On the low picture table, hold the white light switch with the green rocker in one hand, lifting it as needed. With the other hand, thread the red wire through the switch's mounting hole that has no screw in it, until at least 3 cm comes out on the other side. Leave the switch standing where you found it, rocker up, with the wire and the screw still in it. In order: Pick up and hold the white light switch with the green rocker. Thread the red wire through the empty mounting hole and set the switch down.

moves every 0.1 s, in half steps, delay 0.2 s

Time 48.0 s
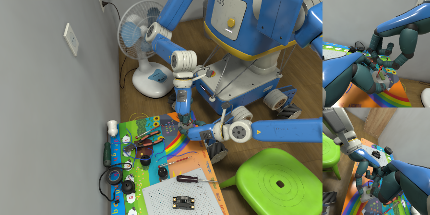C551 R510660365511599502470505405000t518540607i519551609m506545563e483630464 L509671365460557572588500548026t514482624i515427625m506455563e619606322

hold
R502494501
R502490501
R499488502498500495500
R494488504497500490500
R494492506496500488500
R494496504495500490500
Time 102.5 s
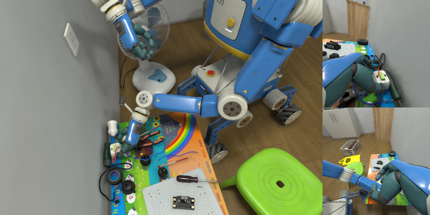C551 R485596388567573516490530405006t518532606i518562608m506544574e458597474 L439679347424561478472500596025t514481625i516428626m506455563e549642368

L502510494
L504510495
L502510494
L502510494
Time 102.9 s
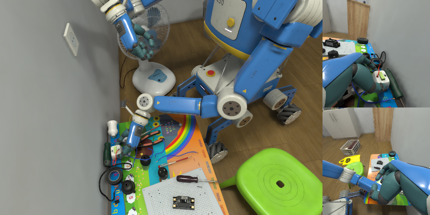C551 R485596388567573516490530405006t518532606i518562608m506544574e458597474 L439682346424561478472500596025t514481625i515428626m506455563e549642368

L501510496
L503512499t501477495i502523494
Lt501473493i503527492
Lt501469492i504530490
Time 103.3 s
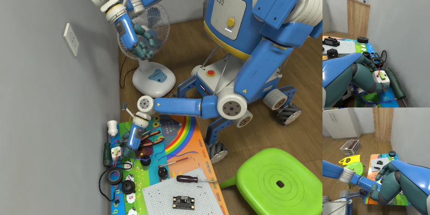C551 R485596388567573516490530405006t518532606i518562608m506544574e458597474 L439683346423560478472500596025t516482625i515428626m506455563e549642368

Lt501466490i505534488
Lt501463488i505537486
Lt501460485i505540483
hold
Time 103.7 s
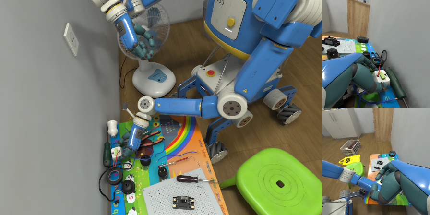C551 R485596388566573516490530405006t518532606i518562608m506544574e458597474 L439684346423560478472500596025t517481625i516428626m506455563e549642368

L501506498
Lt501460486
hold
Lt500467490i503533488
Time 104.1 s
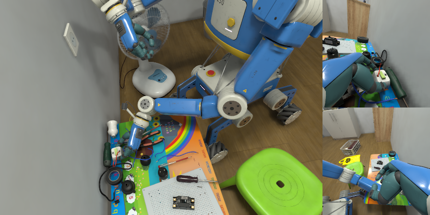C551 R485596388567573516490530405006t518532606i518562608m506544574e458597474 L439684346423560478472500596024t517481624i517428626m506455563e549642368

L501504498t500487498i501513498
L501502498t500501500i501499500
L500498500t500503500i502497500
L500494500t499504500i501496500
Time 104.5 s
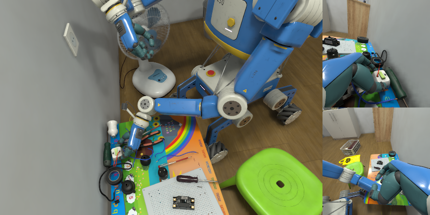C551 R485596388567573516490530405006t518532606i518562608m506544574e458597474 L439684346423560478472500596025t517481625i515427626m506455563e549642368

Lt498509499i500490499m500501505
L502494501t498508499m500501506
L508490501t498504500i499495500m500500506
L518484504t499500500i499500500m500500506
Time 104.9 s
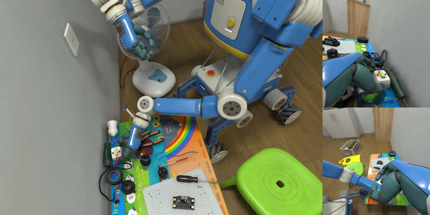C551 R485596388567573516491530405006t518532606i518562608m506544574e458597474 L439684346424561478472500596035t517488624i516420626m506455565e549642368

L531472509t499498500m500501505e530512487
L545464512m500501504e541516485
L552454515e548516485
L554452515m500500501
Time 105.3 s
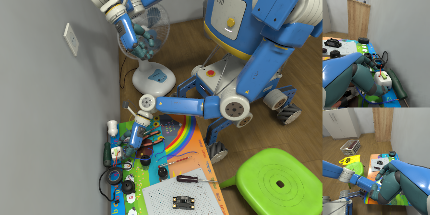C551 R485596388567573516491530405006t518532606i518562608m506544574e457597474 L443680347424561478472500596038t515490624i515418625m506456572e554644366

L553446517m500500501
L552446515
L542454513
L527468508
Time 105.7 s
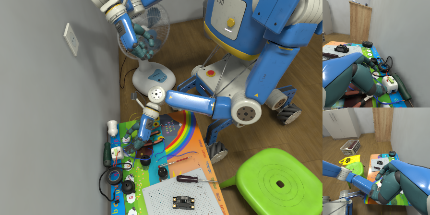C551 R485596388567573516491530405006t518532606i518562608m506544574e458597474 L453671350424561478472500596037t515489624i515418625m506456574e564647365

L514482503
L506492502
hold
hold
